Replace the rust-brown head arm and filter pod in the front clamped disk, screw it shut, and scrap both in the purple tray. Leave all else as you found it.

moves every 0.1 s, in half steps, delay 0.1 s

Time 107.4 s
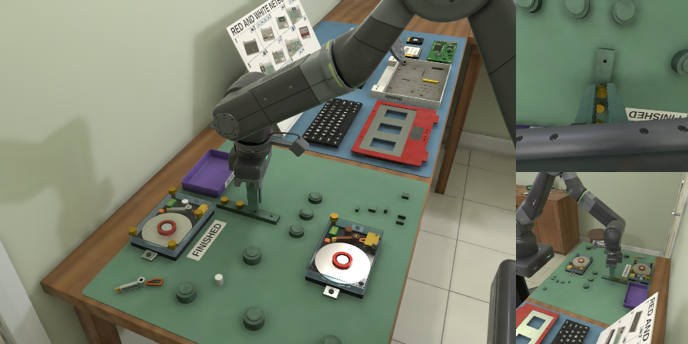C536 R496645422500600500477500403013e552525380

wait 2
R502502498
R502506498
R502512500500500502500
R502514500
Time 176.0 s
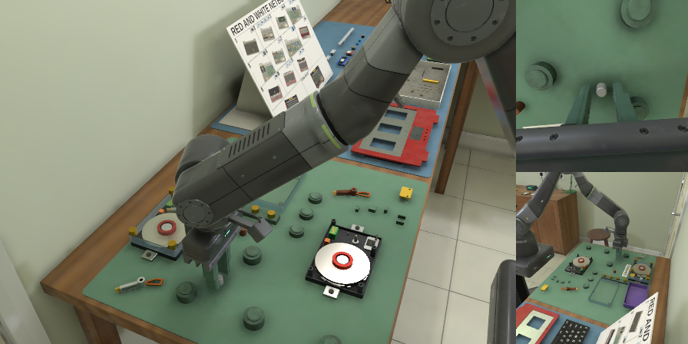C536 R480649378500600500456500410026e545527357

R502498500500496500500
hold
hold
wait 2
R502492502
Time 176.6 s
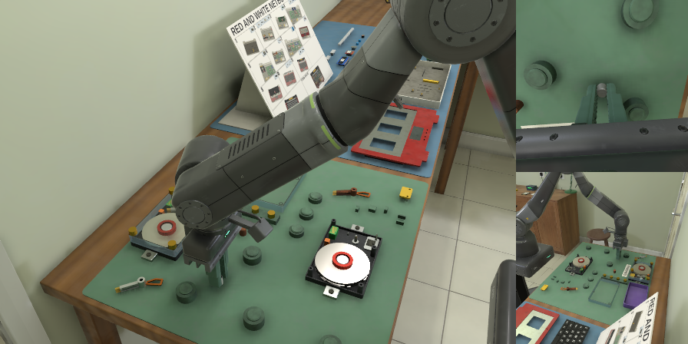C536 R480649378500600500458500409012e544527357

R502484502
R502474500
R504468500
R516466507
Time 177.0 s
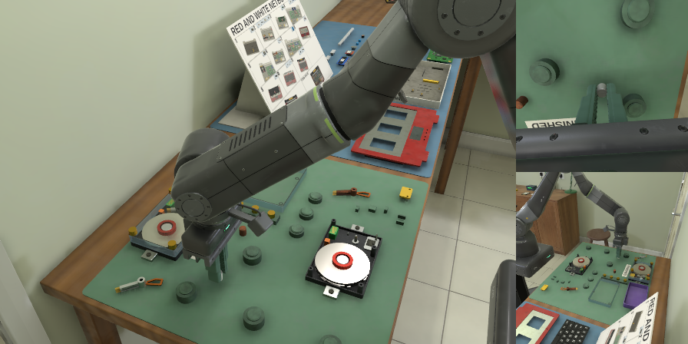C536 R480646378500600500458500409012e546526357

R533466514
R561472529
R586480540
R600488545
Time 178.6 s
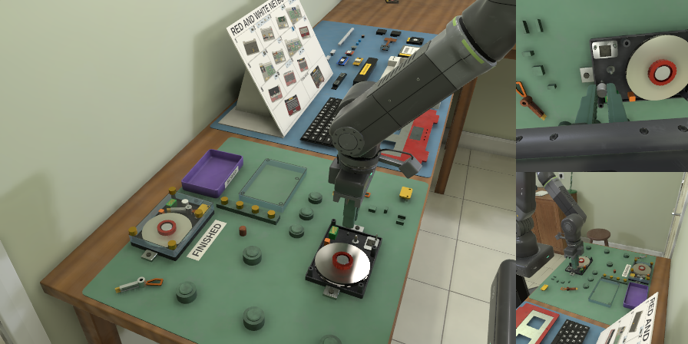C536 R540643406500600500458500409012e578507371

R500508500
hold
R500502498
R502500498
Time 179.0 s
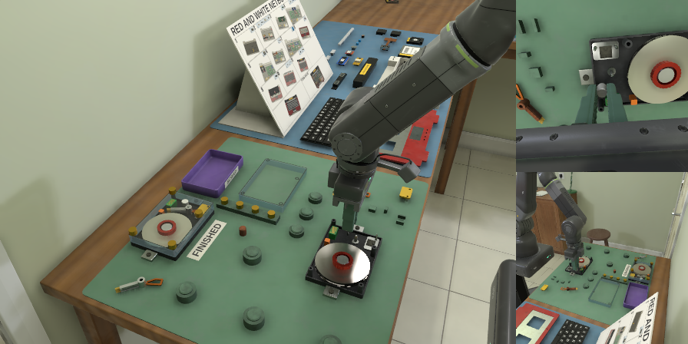C536 R540645406500600500458500409012e576508372

hold
hold
R502504500500500502500
R502510498
R502520498
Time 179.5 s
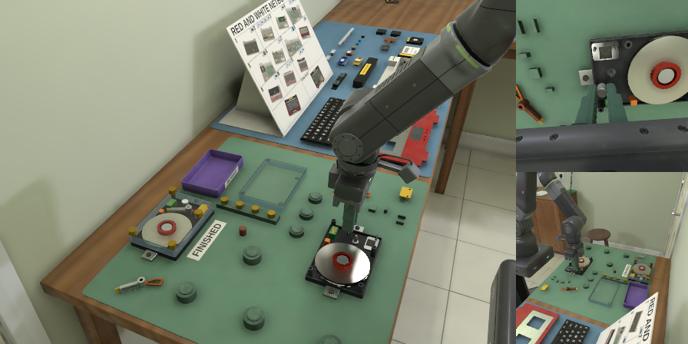C536 R540646406500600500458500409012e575508372

R500526498
R500524500
R502520500
R502522500
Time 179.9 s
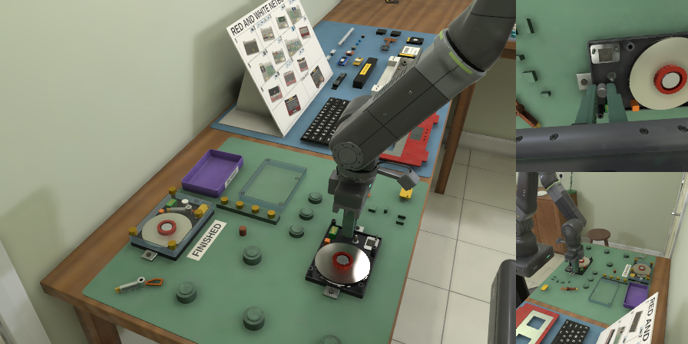C536 R540648406499600500458500409012e573509373

hold
hold
R502512500
R502502500
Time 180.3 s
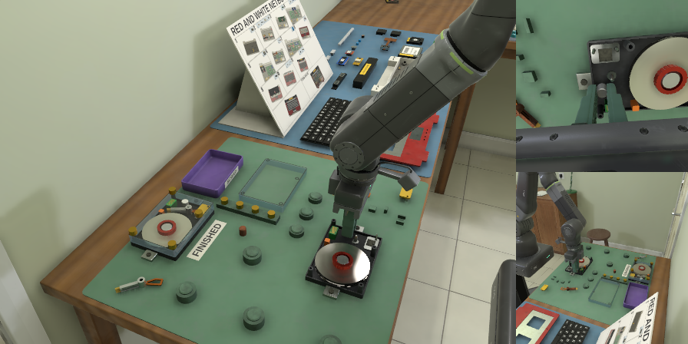C536 R540648406499600500458500409012e573510373

R502498500
R502496500
hold
R502494500
hold
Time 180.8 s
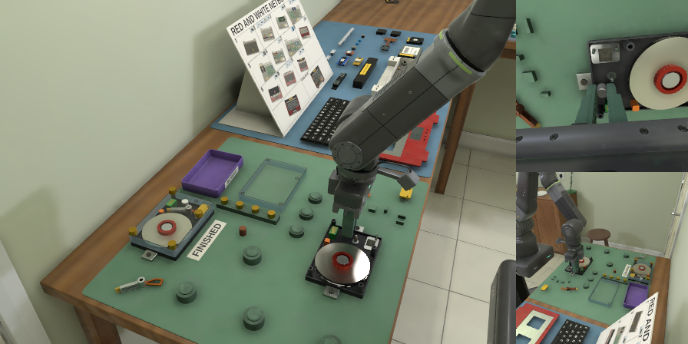C536 R540648406499600500458500409012e573510373

hold
R502494500502500500510
R502494500502500500509
R502494500500500500500
hold
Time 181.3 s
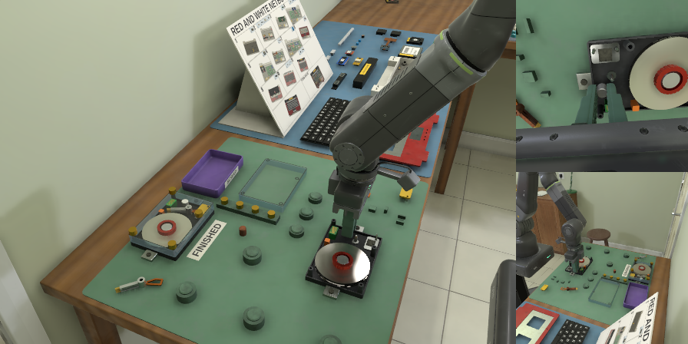C536 R540648406499600500458500409019e573509373

hold
hold
R502498498
R502492498
R502486500
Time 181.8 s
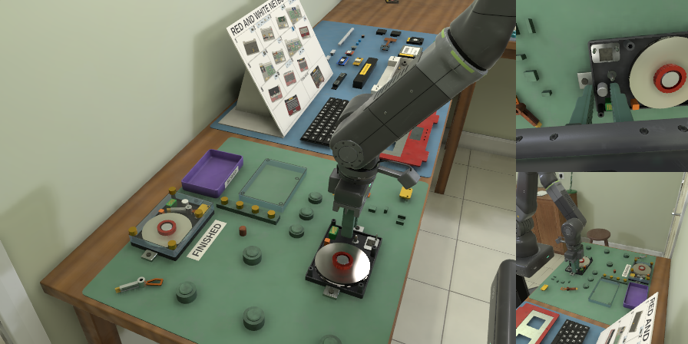C536 R540647406500600500458500409021e574509372

R500480500
R494472496500496500500
R482466493500490500500
R457466486500486500500
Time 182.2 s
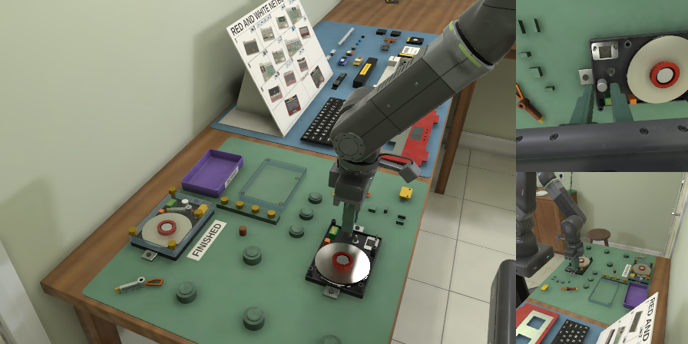C536 R540644406499600500459500409021e577507371

R427474477500482500500
R406484470500480500500
R402492469500480500500
R402496469500480500500
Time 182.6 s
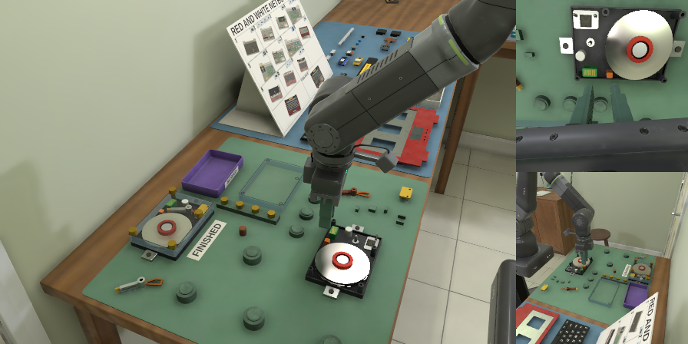C536 R526638401500600500470500404021e574508367

R402498469500478500500
R402498471500478500500
R402498471498480502500
R404500471498480502500
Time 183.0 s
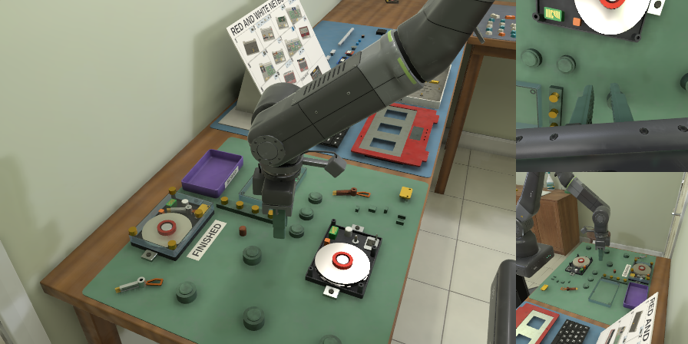C536 R505638395500600501486501401021e563514364

R404500471500480500500
R404498469500478500500
R402498471500478502500
R404500471500480502500
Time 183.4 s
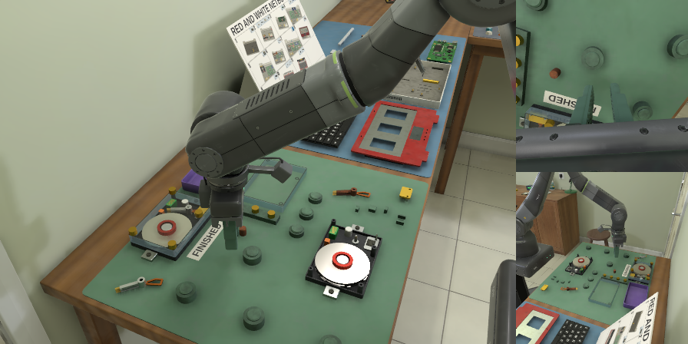C536 R484638389501600500501500400021e551521362

R404500471500480502500
R404504471500480500500
R404512471500480500500
R417522474500480502500
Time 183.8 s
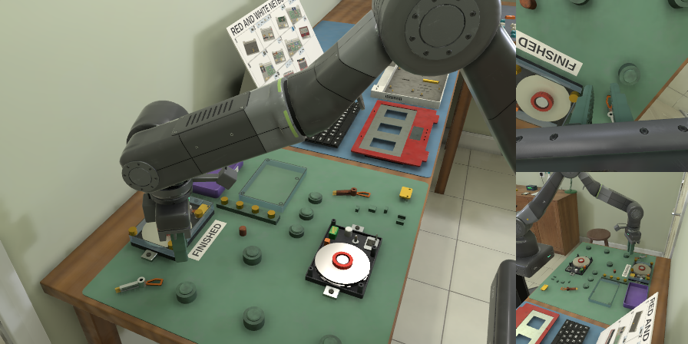C536 R463638382500600500516500401021e539533359

R443530483500482502500
R472526491498488502500
hold
hold
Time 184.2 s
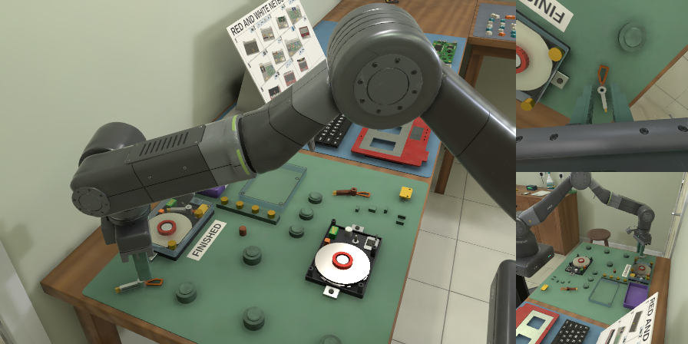C536 R449644378500600500529500404021e530544357

hold
R502498502500500500500
hold
hold
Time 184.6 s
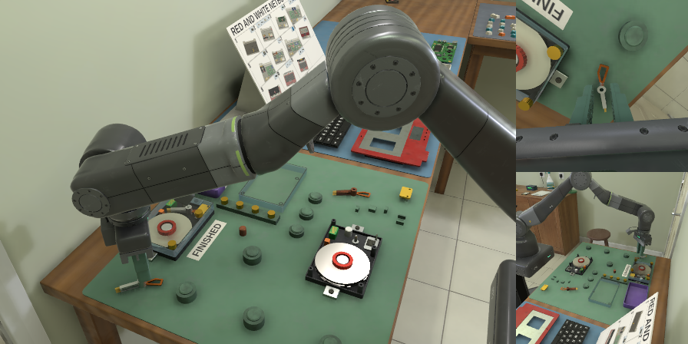C536 R449644378500600500529500404021e530544357

R502506500500502500500
R500514502500506500500
R500520502
R502522502
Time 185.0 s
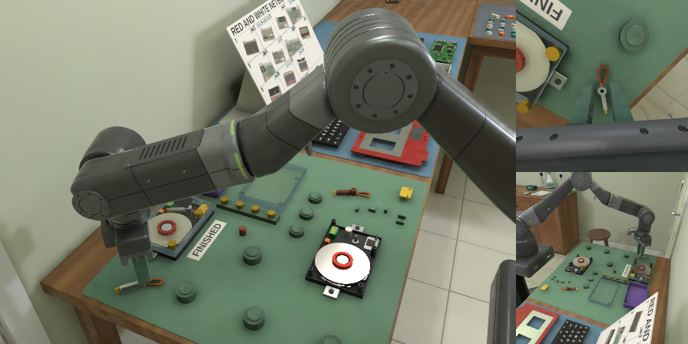C536 R449646378500600500527500404021e529545357

R504518500
R502512500500500500479
R502504500500496500500
R502500500500494500500
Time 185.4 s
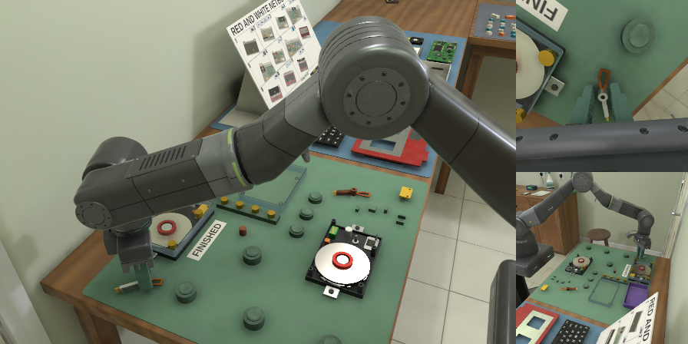C536 R449650378500600500526500404021e528547357

hold
hold
hold
hold
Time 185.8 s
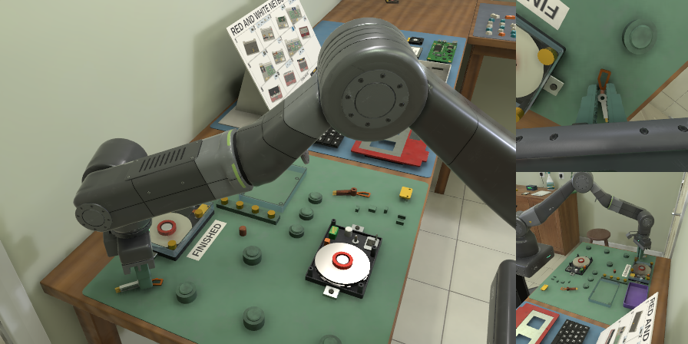C536 R449650378501600500529500404011e528547357

hold
R502490502
R502482502
R502472500
R506464500
R516460503500502500500
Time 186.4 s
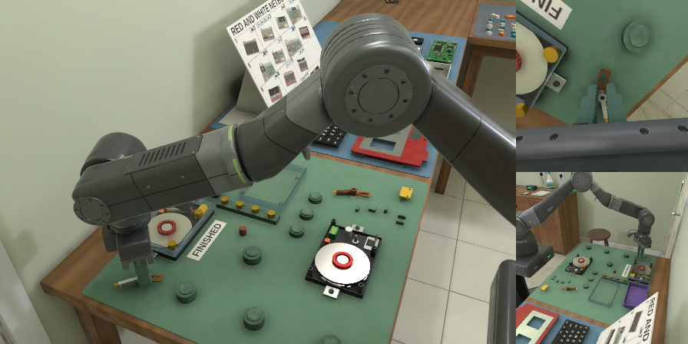C536 R449647379500600500529500404011e529546357

R534460508500506500500
R565468515500508500500
R591476522500510500500
R605484525500510500500
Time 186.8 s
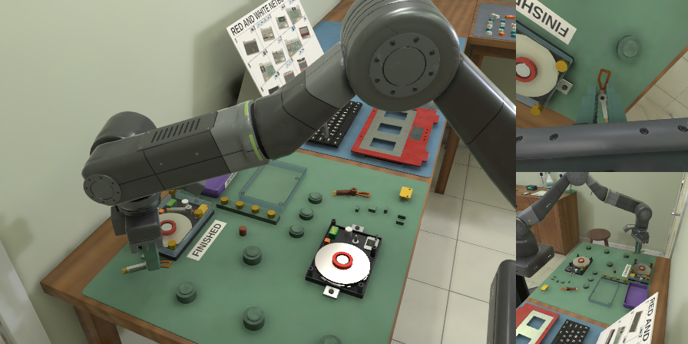C536 R456639380500600500525500403011e535537358

R605492525500510500500
R605498525500508500500
R605498525500508498500
R605498525500510498500
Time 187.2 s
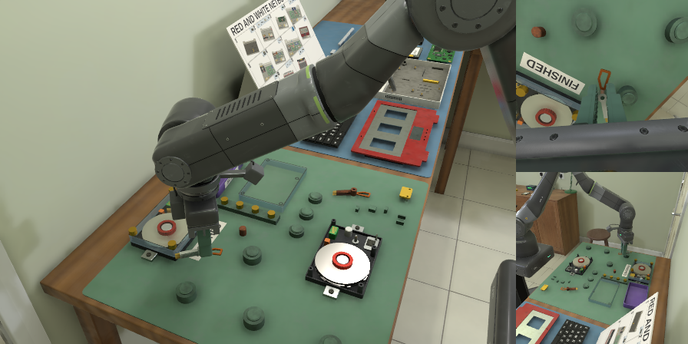C536 R478638385500600500518500402011e548524360

R605498523500510498500
R605498525500510500500
R605498525500510500500
R605498523500510498500
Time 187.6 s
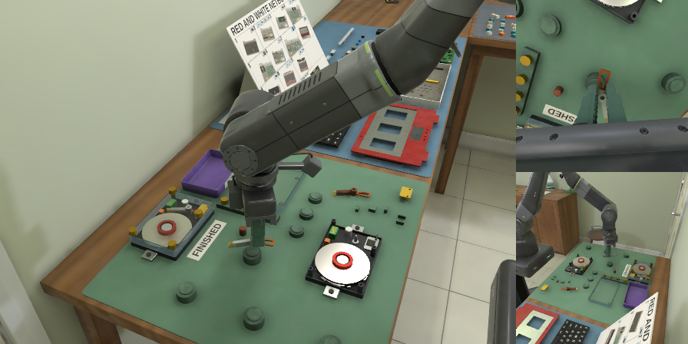C536 R503638391500600500510500401011e564513363

R603498523500508498500
R603500523500508500500
R605502525500510500500
R605506523502510498500
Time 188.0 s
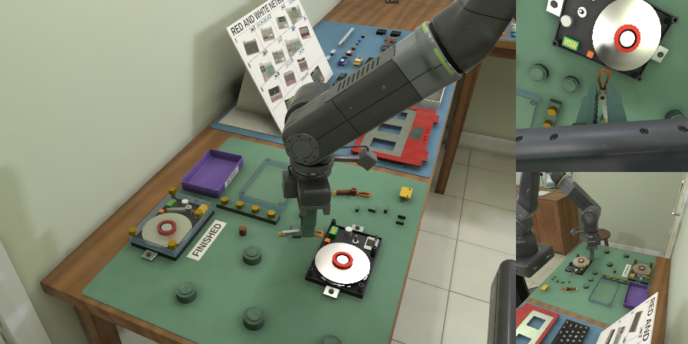C536 R522638395500600499505499400011e573508365

R599510523502510498500
R575516516500508500500
R549522510500506500500
R522518505500504498500
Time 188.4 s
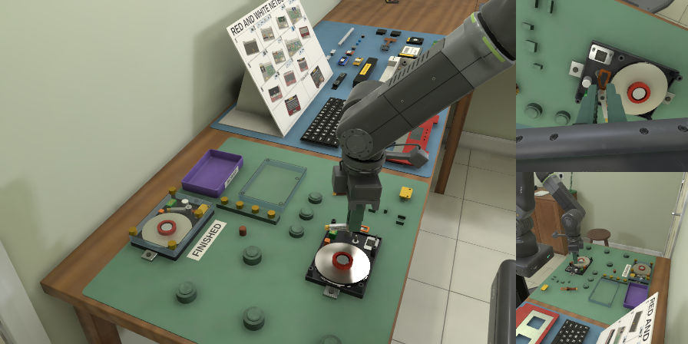C536 R542640400500600499498499400011e581505367

R506512502
hold
hold
hold
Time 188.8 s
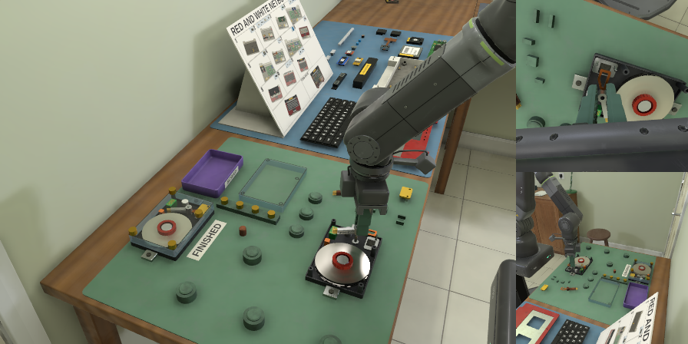C536 R545643401501600499496499400011e580505368

R502504500502500502500
R502510500
R500518498
R500522498
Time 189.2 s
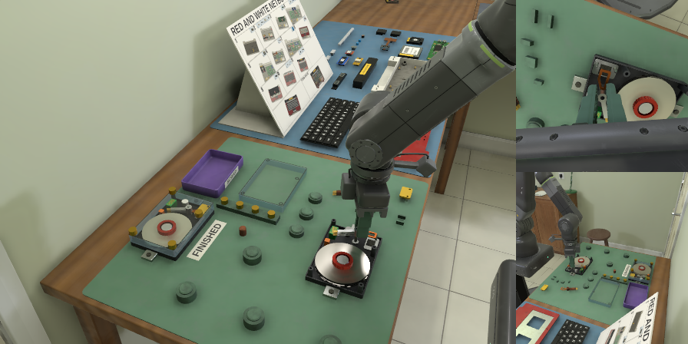C536 R545644401500600500496500400011e579506368

R502520500
R502514500
hold
hold
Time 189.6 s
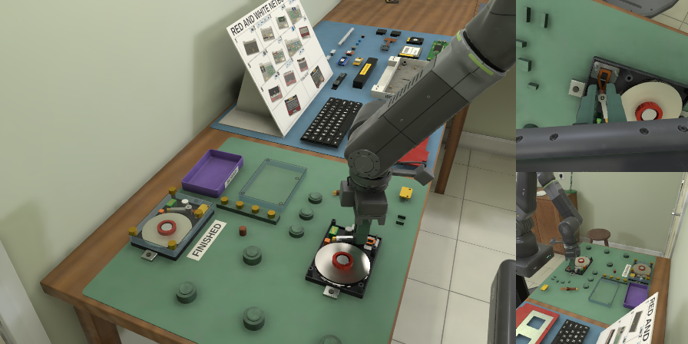C536 R545648401500600500496500400011e575508370

hold
R500500500500500500510
R500500500500500500505
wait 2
R502496500
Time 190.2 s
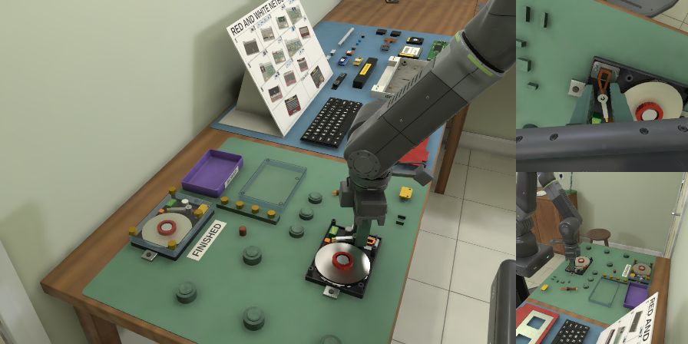C536 R544648401500600500496500400021e575508370

R502490500
R502484498
R502476498
R504472504500502500528
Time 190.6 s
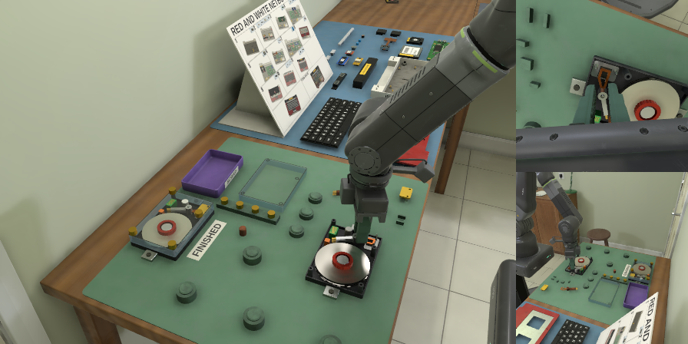C536 R545646401500600500496500400016e577507369

R513470515500508500500
R528472533500514500500
R547478552500518500500
R557486565500520500500
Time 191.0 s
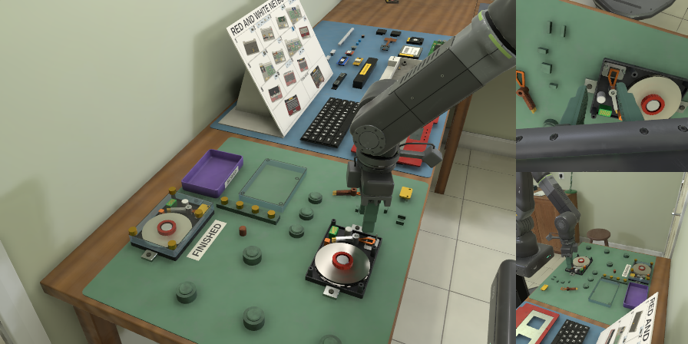C536 R549640406500600500489500401044e583504369

R559492569500520500500
R559496569500520500500
R559500569500520500500
R559506569502518500500
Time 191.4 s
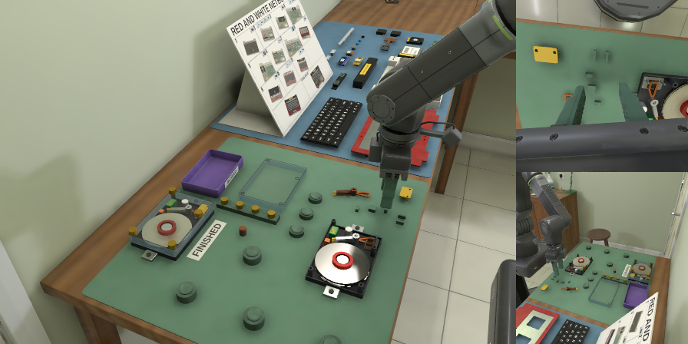C536 R561639420499600499474499403044e589504375

R559510569502518498500
R551518558500518498500
R536524540500516500500
R519522521502512500500
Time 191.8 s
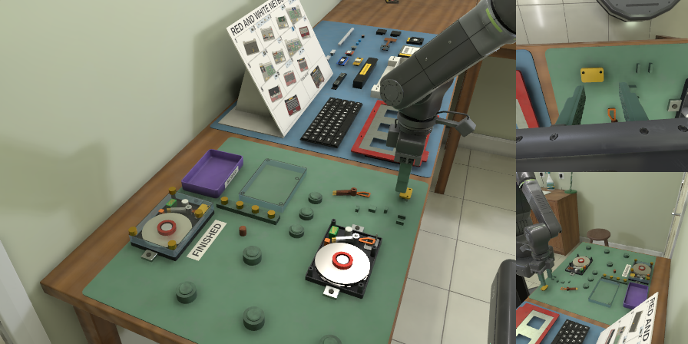C536 R572642434500600499461499408044e591506385

hold
R502502500
hold
hold
hold
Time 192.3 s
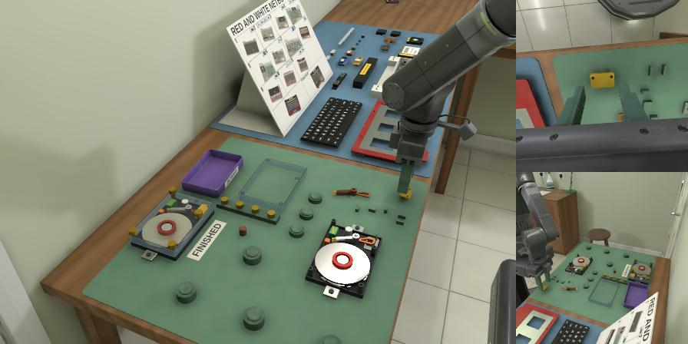C536 R574644436500600500458500409044e590507388

hold
R498498496
hold
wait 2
R500508498500502500500
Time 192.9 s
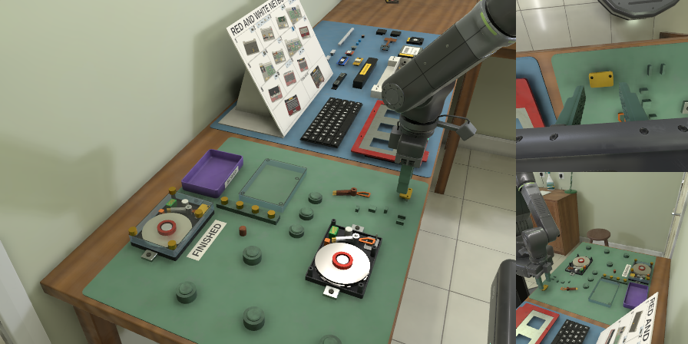C536 R574644435500600500458500409044e590507388

R500516498500506500500
R500520498
R502520500
R502516500
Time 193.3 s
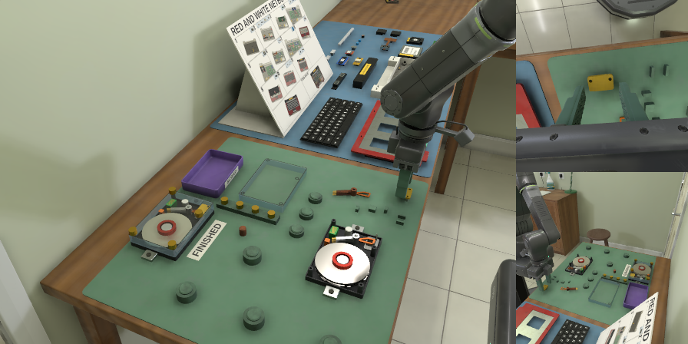C536 R574647435500600500455500410044e589509390

R500510500500500500460
R500506498500498500460
R500502498500494500460
R500500498500496500467
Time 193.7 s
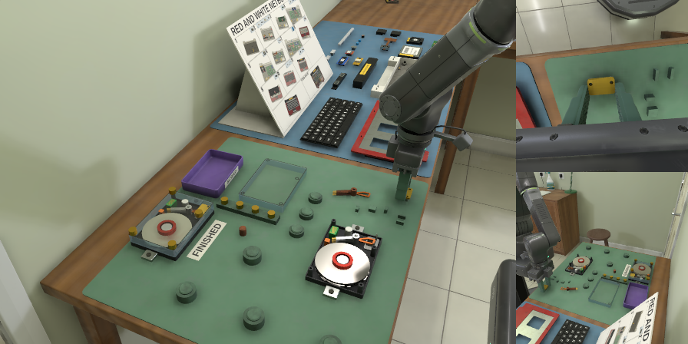C536 R574650436500600500456500410033e587510392

hold
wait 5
R500492498
R500484498
R502474498
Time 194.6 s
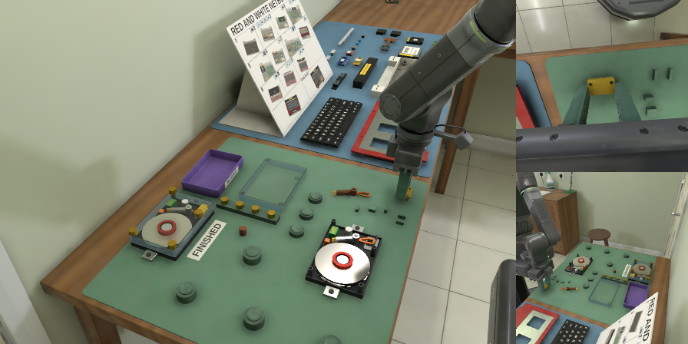C536 R574649435500600500457500409033e587510392

R500468496
R493466488
R485468477
R470474455
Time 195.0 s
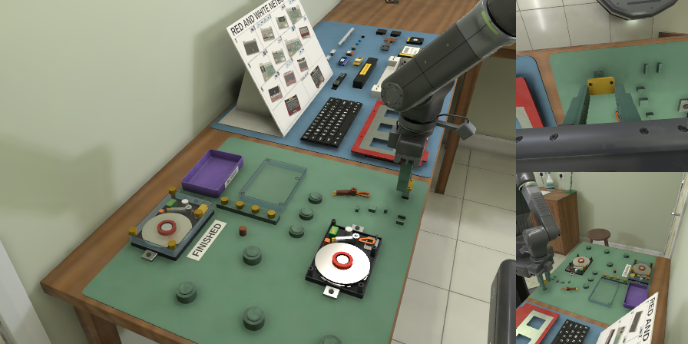C536 R572641433500600500457500410033e591506385

R455482436
R450490428
R450494426
R448498426
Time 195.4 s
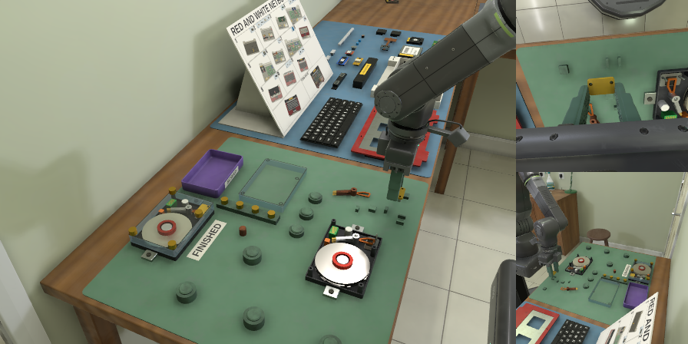C536 R563639421500600500457500410033e590504378

R448500426
R448504428
R453508432
R463512448
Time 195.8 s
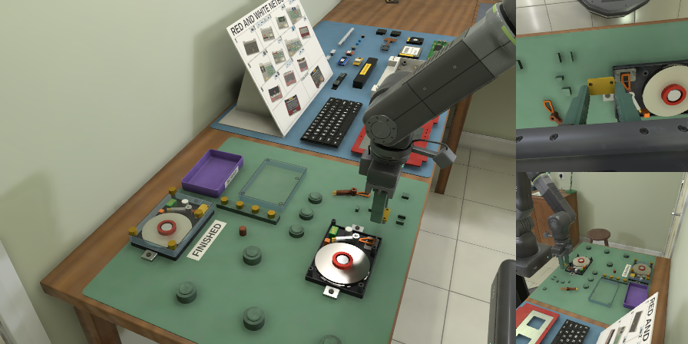C536 R552639406500600500457500409033e587503370

R478516467
R489516484
R498512494
hold
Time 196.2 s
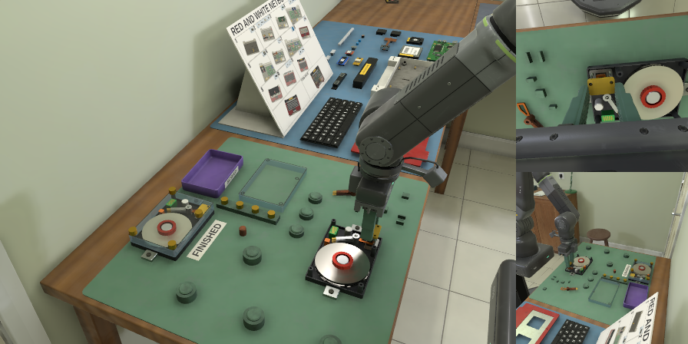C536 R548643400500600500457500410033e583504367

hold
R500500500
hold
hold
R502502500
